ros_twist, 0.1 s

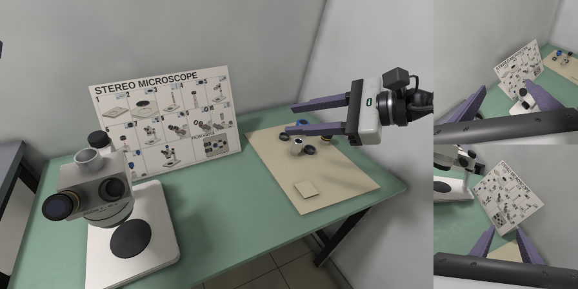R 530 -274 959, 63 60 -49, 77 -49 40, 55. L 504 272 1164, 69 -32 -65, -42 -91 0, 103. Base. Camera 153 -15 1245, 74 -13 -66, -18 -98 0

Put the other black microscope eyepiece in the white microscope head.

right_twist: {linear: {x: 0.091, y: -0.206, z: -0.109}, angular: {x: 0.28, y: 0.19, z: -0.67}}
right_gripper: {position: 0.055}
left_twist: {linear: {x: 0.000, y: 0.000, z: 0.000}, angular: {x: 0.00, y: 0.00, z: 0.00}}
left_gripper: {position: 0.103}
cmd_vel: {linear: {x: 0.000, y: 0.000}, angular: {z: 0.00}}
